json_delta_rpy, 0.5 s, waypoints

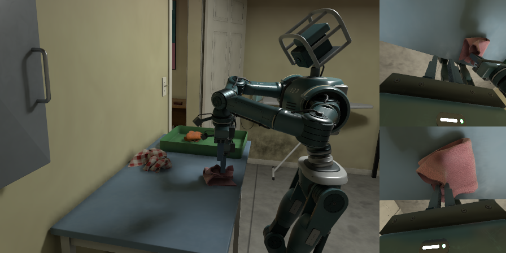R 402 140 57, 0 7 -100, -1 -100 -7, 10. L 422 322 183, 0 -17 -99, -1 -99 17, 26. Base. Camera 459 1408 561, 6 -97 -25, -100 -7 2

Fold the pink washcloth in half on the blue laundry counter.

{"right": {"position": {"x": -0.2, "y": -1.3, "z": 16.6}, "rotation": {"roll": -3.8, "pitch": -0.1, "yaw": 0.0}, "grip": 0.05}, "left": {"position": {"x": 0.1, "y": 0.0, "z": -0.1}}}
